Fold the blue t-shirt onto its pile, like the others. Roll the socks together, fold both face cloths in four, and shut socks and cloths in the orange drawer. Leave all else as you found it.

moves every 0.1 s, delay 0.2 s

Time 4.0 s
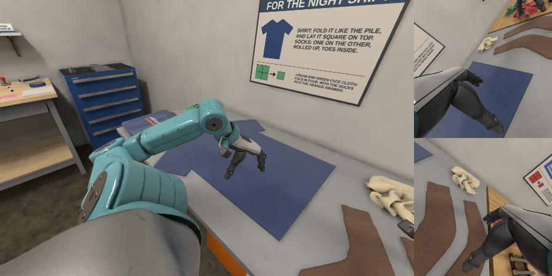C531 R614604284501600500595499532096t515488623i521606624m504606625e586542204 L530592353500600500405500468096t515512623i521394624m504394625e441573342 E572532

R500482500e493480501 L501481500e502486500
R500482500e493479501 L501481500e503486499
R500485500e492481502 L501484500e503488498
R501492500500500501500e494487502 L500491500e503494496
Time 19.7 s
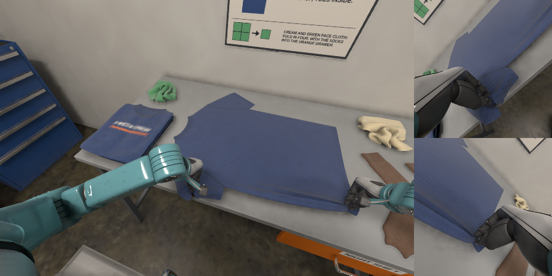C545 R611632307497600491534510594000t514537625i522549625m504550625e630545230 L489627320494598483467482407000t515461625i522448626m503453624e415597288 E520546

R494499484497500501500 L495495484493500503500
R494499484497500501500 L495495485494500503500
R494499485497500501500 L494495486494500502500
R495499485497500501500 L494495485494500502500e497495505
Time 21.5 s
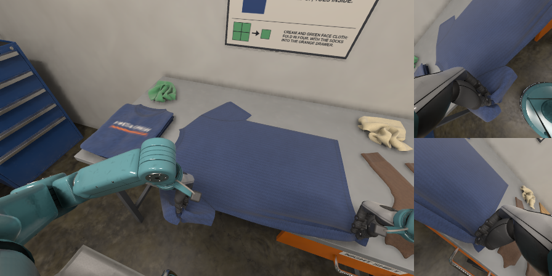C545 R604630289493598480533521592000t514537625i522549625m504550625e632544219 L482621302486591460470458415000t515461625i522448626m503453624e413592294 E520546

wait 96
R501499501 L501495503501500500500
R501498502 L502490507503500499500e501492510
R501496503499499500500 L504485510504500498500e500486516
R501496503 L504482513505500498500e500482518
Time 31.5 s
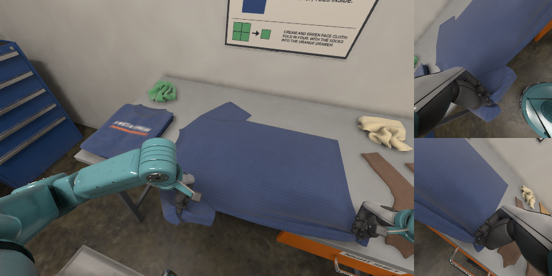C545 R604630289493598480533521592000t514537625i522549625m504550625e632544219 L482620303486591461469459414000t515461625i522448626m503453624e413591295 E520546

R501495504499500500500 L505482515505500498500e501481518
R501495504499500500500 L505483515505500498500e501481517
R502496505 L506485515505500498500e501481516
R502496505499500501500 L506487516505500498500e500481514
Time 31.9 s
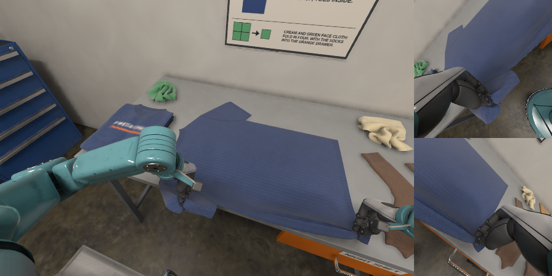C545 R605628290493598479533522592000t514537625i522549625m504550625e632543220 L484614308488594467468465412000t515461625i522448626m503453624e413585301 E520546

R502497505498500501500 L506489517504500498500e500483512
R502497505 L506490517504500499500e502488509
R502497506498500500500 L506492519503500499500e504492507
R502496506497500501500 L507493520502500499500
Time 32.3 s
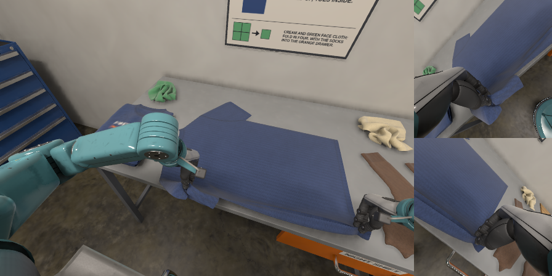C545 R605626292492597477532524592000t514537625i522549625m504550625e632542222 L487608315491596474468472410000t515461625i522448626m503453624e413577307 E520546

R502497507497500501500e499494508 L507493520502500499500
R503497507498500501500 L508493521
R503497507498500501500 L508494521
R503498507497500501500 L508495522502500499500
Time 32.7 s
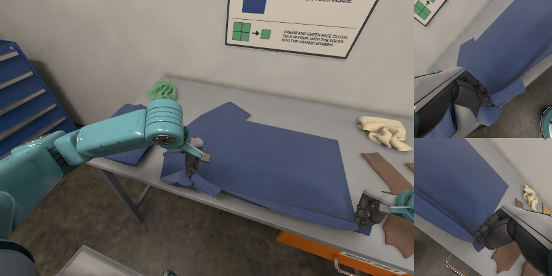C545 R606625294491596474532528591000t513537625i522549625m504550625e631540225 L490605323492597477467476409000t515461625i522448626m503453624e416575310 E520546

R503498508497500501500 L508497522
R502498508497500501500 L508498521
R503499507497500501500 L507498521501500500500
R503500507 L507499521
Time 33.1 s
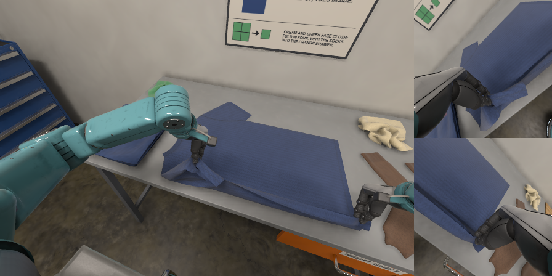C545 R607624298489595470532532589000t513537625i522549625m504550625e630539230 L494603334493597479467478408000t515461625i522448626m503453624e420573313 E520546

R503501507498500501500 L507502521
R502501507497500501500 L507504520
R502501508497500501500 L508506520
R503502508497500501500 L508508521500500500500
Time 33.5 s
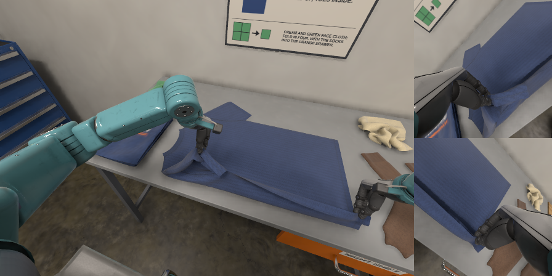C545 R608624301488594467531535588000t513537625i522549625m504550625e629539232 L496603341493598479467478408000t515461625i522448626m503453624e423572314 E520546

R503502507497500501500 L508509521
R503502507 L507511520499500500500
R503503507498500501500 L507512519
R502503507497500501500 L507512519
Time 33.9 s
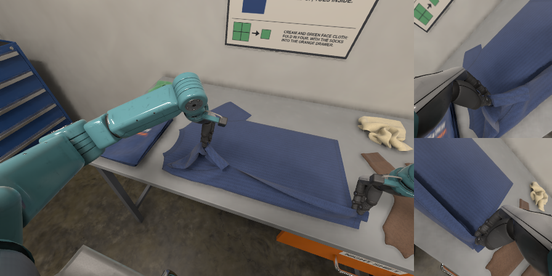C545 R609625304486592462530540586000t513537625i522549625m504550625e627540237 L500607351492597479467477408000t515461625i522448626m503453624e429572316 E520546

R502503508497500501500 L507512519500499500500
R503503507497500501500 L506512519
R503504507 L506513517500500500500
R503504507498500500500 L505513516
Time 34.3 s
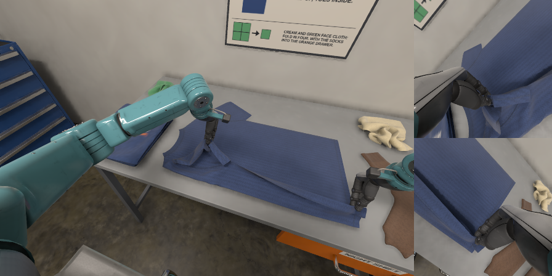C545 R610626307485590458530544585000t513537625i522549625m504550625e625541242 L503612359492597477468476409000t515461625i522448626m503453624e434573317 E520546

R502504507498500500500 L506514515499500501500
R502505506 L505516516
R503506506499500500500 L506517515499500500500
R503506507498500501500 L505517514
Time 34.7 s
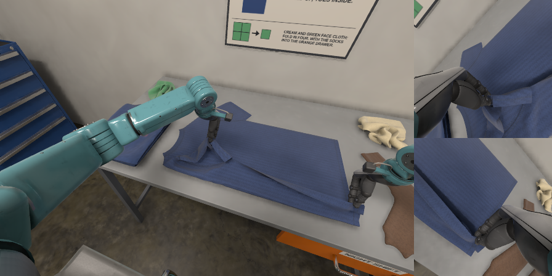C545 R611627310484588456530547583000t513537625i522549625m504550625e623543246 L505618366491597476468474409000t515461625i522448626m503453624e440573317 E520546

R502506507 L505518514500500500500
R502506506499500500500 L504518513
R502505505499500500500 L504514510500500500500
R502504504 L502510507
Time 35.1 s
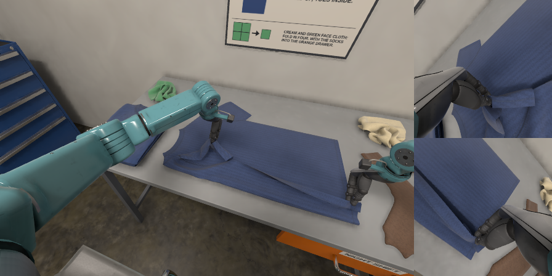C545 R612630312484587454529549582000t513537625i522549625m504550625e621545249 L507626372491596474468473409000t515461625i522448626m503453624e447573317 E520546

L501506504500500500500
hold
hold
hold
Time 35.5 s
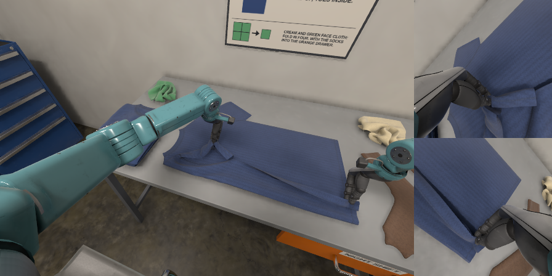C545 R613631314483587453529550582000t513537625i522549625m504550625e620546251 L508629375491596474468473409000t515461625i522448626m503453624e450573317 E520546

hold
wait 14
R500501500t507539480i496476487m501489494 L500502500t505460478i496526486m502510494
R500502500t504520491i498493496m500502498 L501504500501500500500t503479490i498510495m501496499
R500504500t502492500i500516501m501517501 L501506501t500510499i499486500m500478502
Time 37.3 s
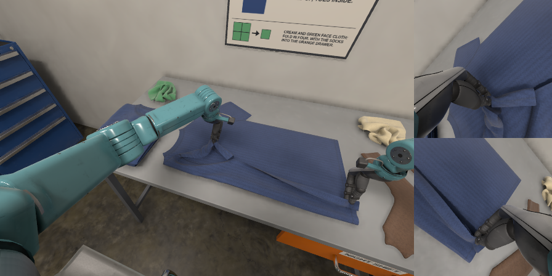C545 R613631314483587453529550582000t513537625i522549625m504550625e620546251 L508629375491596474468473409000t515461625i522448626m503453624e450573317 E520546

R500504501t502477500i500528501m501527501 L501506502502500500500t500524499i499477500m500475501
R501503501t502474500i499528499m501522500 L500505502502500499500t500528500i499477499m500479500
R501502501t501483500i499517499m500514500 L501504502502500499500t500518500i500483499m500486499
R501502502501500500500t500495500i500505499 L501503503502500499500t500506500i500493499m500493500
